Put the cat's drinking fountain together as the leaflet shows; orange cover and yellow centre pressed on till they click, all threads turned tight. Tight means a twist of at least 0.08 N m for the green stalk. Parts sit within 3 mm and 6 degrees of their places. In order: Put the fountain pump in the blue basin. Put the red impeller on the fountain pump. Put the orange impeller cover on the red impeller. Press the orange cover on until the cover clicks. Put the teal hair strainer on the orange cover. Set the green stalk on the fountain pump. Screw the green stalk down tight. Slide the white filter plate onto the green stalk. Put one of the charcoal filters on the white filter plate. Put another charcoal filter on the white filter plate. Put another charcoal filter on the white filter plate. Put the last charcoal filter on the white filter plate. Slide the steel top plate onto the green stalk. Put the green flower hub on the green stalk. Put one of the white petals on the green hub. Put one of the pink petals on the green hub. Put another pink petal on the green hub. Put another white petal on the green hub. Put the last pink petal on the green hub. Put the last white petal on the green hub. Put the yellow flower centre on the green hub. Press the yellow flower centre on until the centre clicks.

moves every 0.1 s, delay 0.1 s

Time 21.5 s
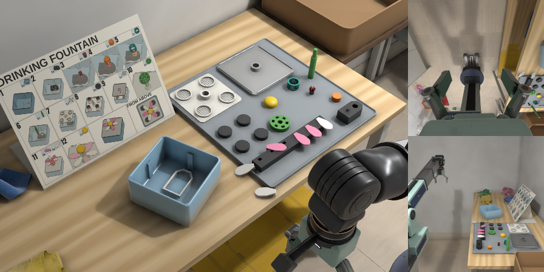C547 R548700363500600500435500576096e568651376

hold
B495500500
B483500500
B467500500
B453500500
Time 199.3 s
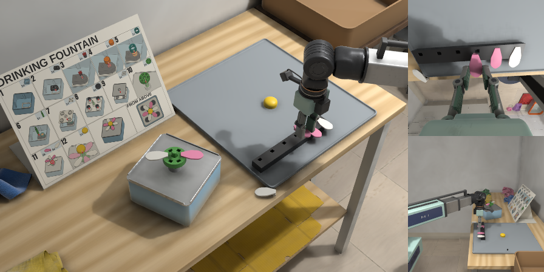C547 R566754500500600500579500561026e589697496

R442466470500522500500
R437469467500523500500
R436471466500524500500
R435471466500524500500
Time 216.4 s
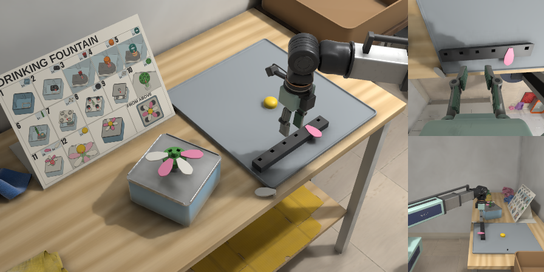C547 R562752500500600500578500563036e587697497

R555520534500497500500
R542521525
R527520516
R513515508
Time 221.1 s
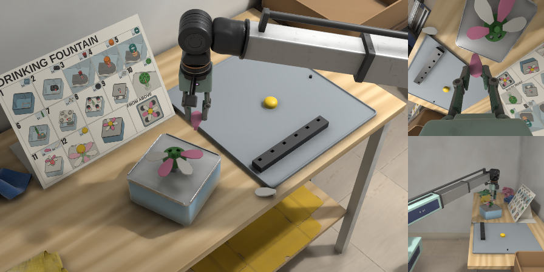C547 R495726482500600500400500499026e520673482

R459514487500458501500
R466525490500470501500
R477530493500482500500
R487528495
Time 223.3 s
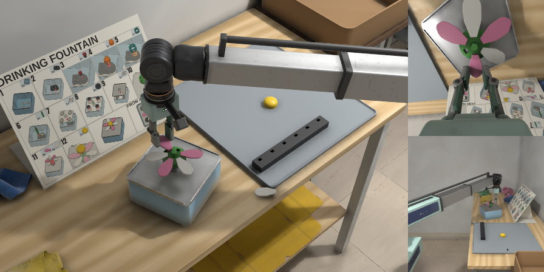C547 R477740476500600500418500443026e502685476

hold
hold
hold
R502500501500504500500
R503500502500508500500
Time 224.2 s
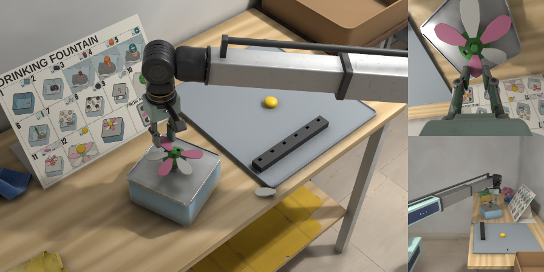C547 R478741476500600500414500450026e503686477

R500500500
hold
hold
R503488500
R507477499500503500500
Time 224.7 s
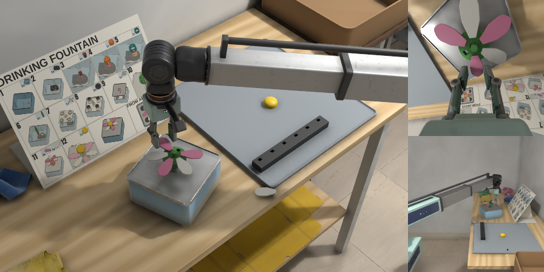C547 R478741476500600500413500450033e503686477

R517474497500515500500
R528479494500530500497
R541490491500541500500
R550498489500547500496
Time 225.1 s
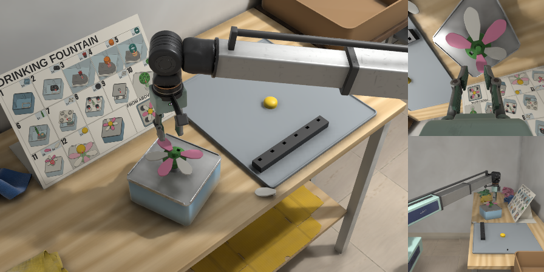C547 R483734475500600500406500466033e507680476

R555504488500550500500
R555507488500551499500
R555508489500551499500
R554509489500551499497
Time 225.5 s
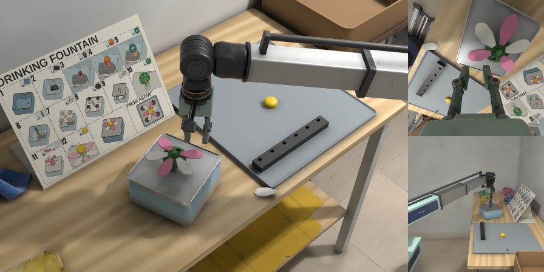C547 R500735472500600500401500517029e523681473

R554509489500551500500
R554509488500551500500
R556509487500550500500
R558511487500550500500
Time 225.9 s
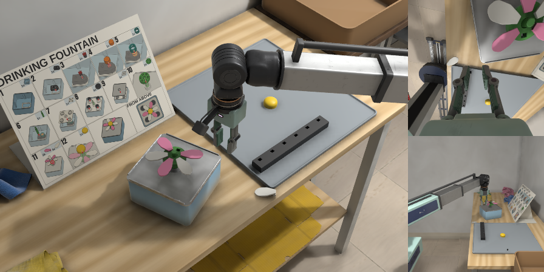C547 R516737469500600500424500565026e539683470

R558513488500550500500
R555516489499551500496
R549519490499551499500
R543522490499550499500
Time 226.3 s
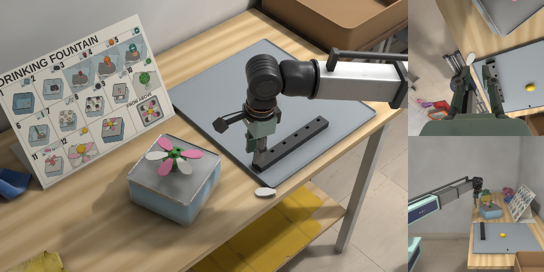C547 R536742465499600500474500596022e561688467

R537528492500542499500
R531534493500532500500
R523543495500520500500
R515548497500511500500
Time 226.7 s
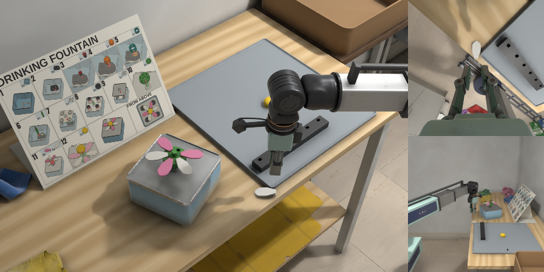C547 R546752462500600500512500599022e571697465

R508544499
R504536500
R502522500
hold
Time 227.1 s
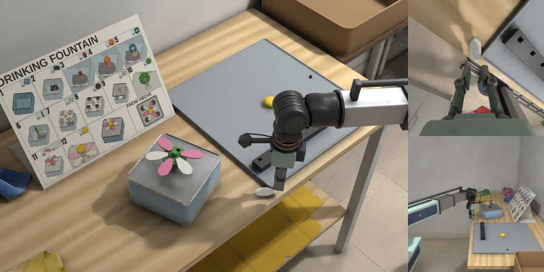C547 R548763462500600500516500599022e573705464

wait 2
R500501500
hold
R500501500
R500506500
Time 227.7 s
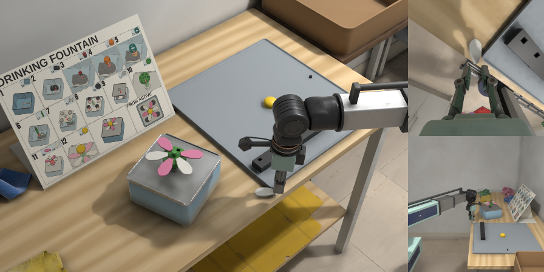C547 R548765462500600500516500599022e573708464

R500511500
R500514500
R500513500
R500511500
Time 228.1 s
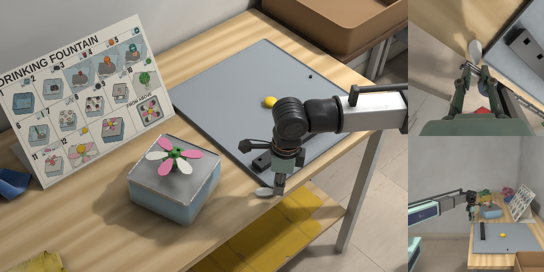C547 R548768462500600500516500599022e573710464

R500510500
R500507500
hold
hold
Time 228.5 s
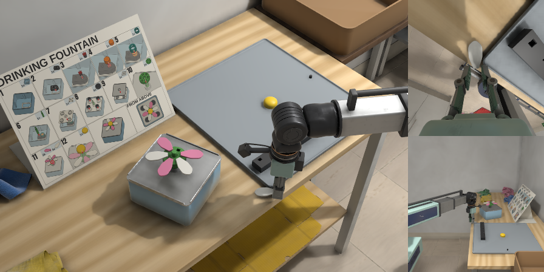C547 R548771462500600500516500599022e573713464

R500502500500501500478
hold
hold
hold
hold
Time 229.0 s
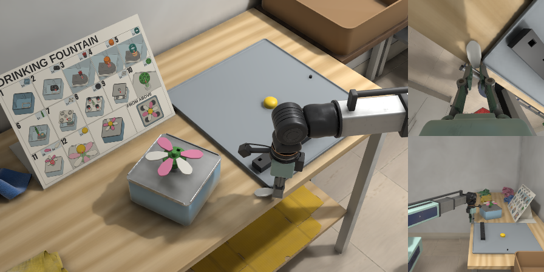C547 R548771462500600500517500599014e573713464

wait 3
R499490501
R497478506
R493468520
R488466537
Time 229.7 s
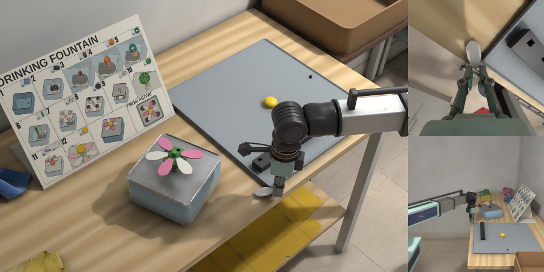C547 R548769462500600500517500599014e573711465

R483473552
R480483561
R478492566
R478499567
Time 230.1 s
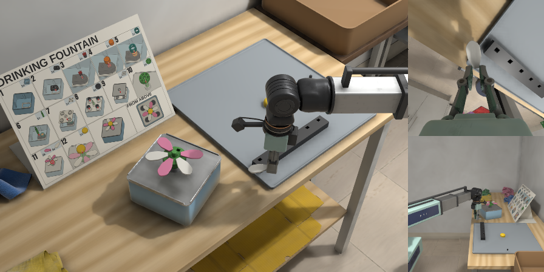C547 R543760475500600500517500599014e568704476

R479508563
R481516556
R487521541
R492521525
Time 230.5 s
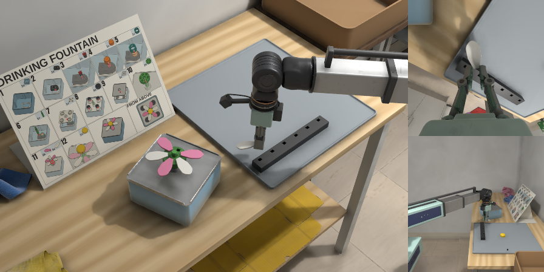C547 R537761495500600500517500599013e562705493

R497515511
hold
R500503501
hold
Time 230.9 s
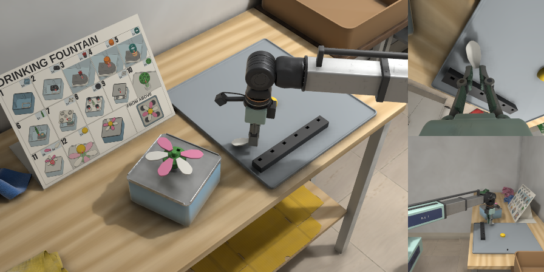C547 R535766501500600500517500599013e560709498

hold
R500501500
R500503500
R500505500500499500500
R500507500
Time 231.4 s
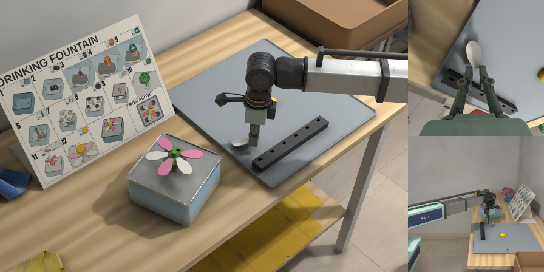C547 R535767501500600500517500599013e560710498

R500506500
hold
hold
R500501500
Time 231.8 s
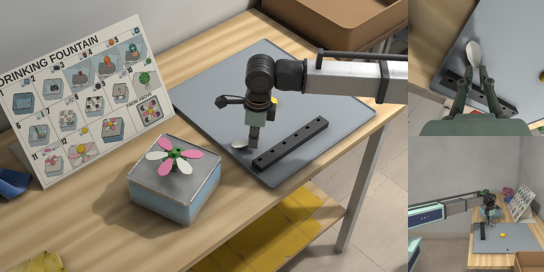C547 R535769501500600500516500599013e560711498

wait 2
R500500500500500499510
R500500500500500499508
hold
R500500500500500500500
hold
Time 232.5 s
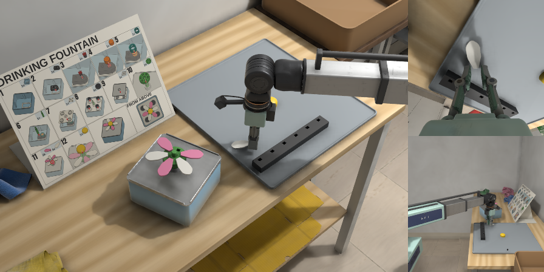C547 R535769501501600500516500599022e559711498

hold
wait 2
R498489500
R494477501500500500512
R482467503
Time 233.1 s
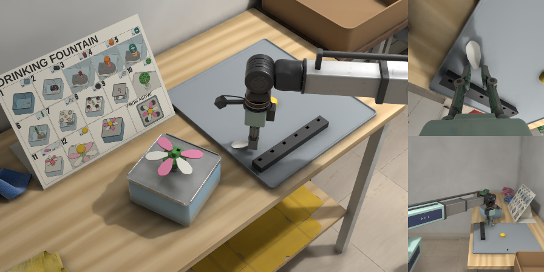C547 R535768501500600500516500599022e559711498

R471465505500500500514
R470477505
R477492503
hold
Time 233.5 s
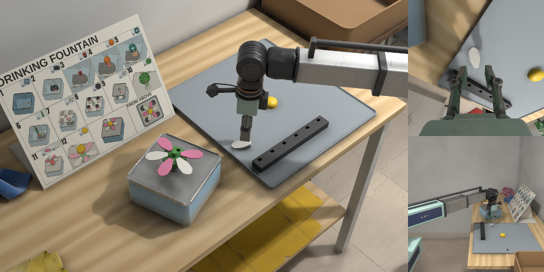C547 R527758502500600500516500599037e551702499

R495503501
hold
hold
hold
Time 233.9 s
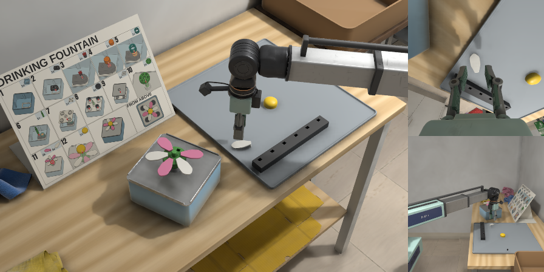C547 R525759503500600500516500599037e550703500

R499510499500495500500
R499520498500492500500
R499527497500490501500
R499528498500491501500
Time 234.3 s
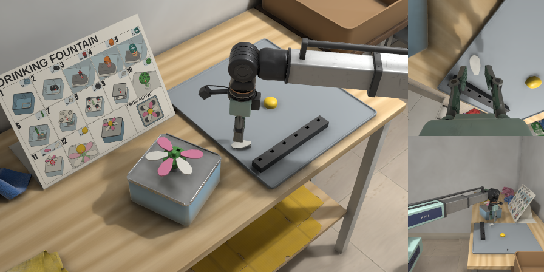C547 R525763502500600500510500599037e550706499

R500525498
R500521499500496500500
R500514499
R500508500
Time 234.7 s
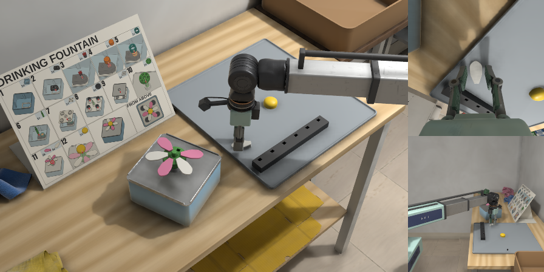C547 R525770502500600500505500600037e550711499

hold
R500501500500500500463
hold
hold
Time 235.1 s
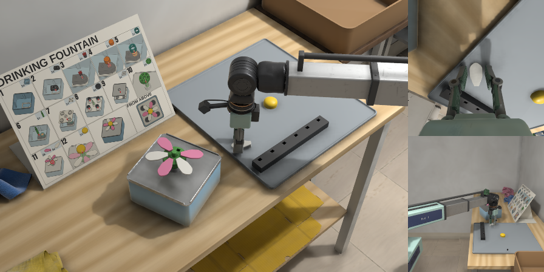C547 R525771502500600500504500600035e550713499

hold
hold
hold
R499488500
R497476498500503500500
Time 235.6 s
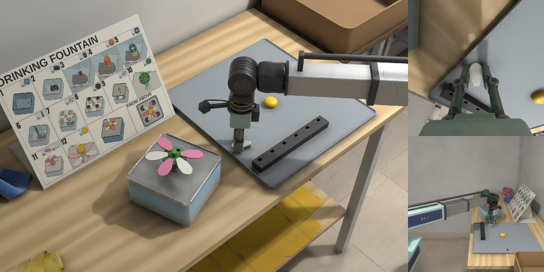C547 R525771502500600500504500600026e550713499

R490467493501515499500
R483465487503529499500
R477466483504540498500
R474468481505545499500
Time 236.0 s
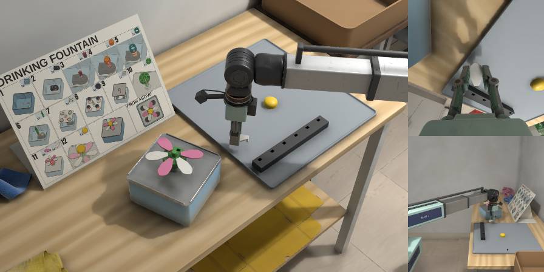C547 R522762499501600501521499598026e547706497

R472469480506547499500
R471470479506548500500
R471471479507548500500
R471471479507548501500
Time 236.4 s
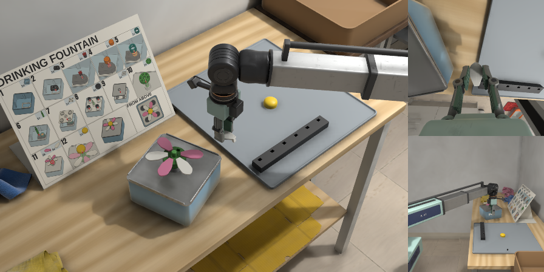C547 R513752493504600507565493576026e538698489

R472471478507548502500
R472471479507548503500
R471470478508548504500
R470469478508548504500
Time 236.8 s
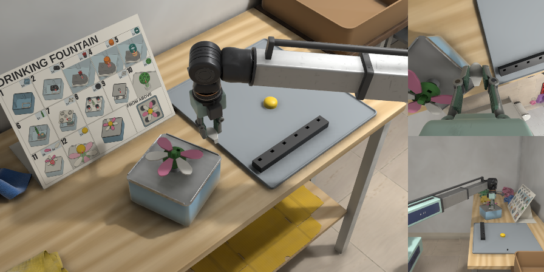C547 R505743487506599511593490535026e527690481

R468470477508548504500
R468471476509547505500
R471476478509546505500
R477485482510543505500
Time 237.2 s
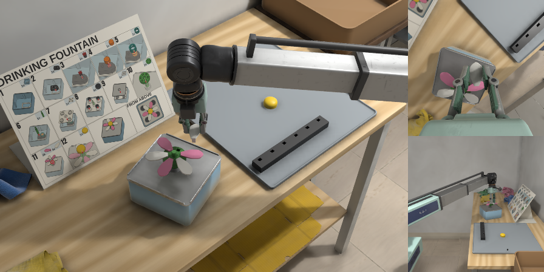C547 R495734480509598517599494485026e516682472

R485501489508531504500
R492514494506519502500
R497516498
hold
